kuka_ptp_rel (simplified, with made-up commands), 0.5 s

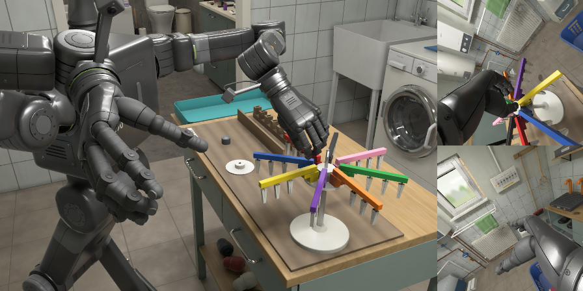R joints 5 125 17 137 -125 80 -11, 421 -378 506, 91 4 -42, 8 -99 8, 96, tips 15 -12 123, 21 106 124, 4 106 125, -13 107 122, -28 104 102. L joints 93 47 -85 127 56 -76 36, 443 126 274, 26 25 -93, -76 65 -4, 26, tips 15 -26 125, 21 -68 126, 4 -67 125, -13 -66 121, -28 -69 109. Torso joints 378. Base. Camera 617 -690 724, -38 80 -47, 91 41 -3

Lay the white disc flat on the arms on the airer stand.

R: PTP_REL {A1 0.12, A2 -0.06, A3 -0.06, A4 -0.10, A5 0.05, A6 -0.06, A7 -0.17}
L: PTP_REL {A1 -0.95, A2 29.18, A3 4.52, A4 10.98, A5 13.81, A6 16.56, A7 -20.80}
L: GRIP(47.7)
L: SET_thumb({thumb_x 0.6, thumb_y 9.0, thumb_z 0.0})
L: SET_index({index_x 0.3, index_y -8.5, index_z -0.1})
L: SET_middle({middle_x 0.0, middle_y -9.3, middle_z 0.0})
L: SET_ring({ring_x 0.0, ring_y -9.5, ring_z 0.0})
L: SET_little({little_x -0.3, little_y -10.3, little_z 0.0})
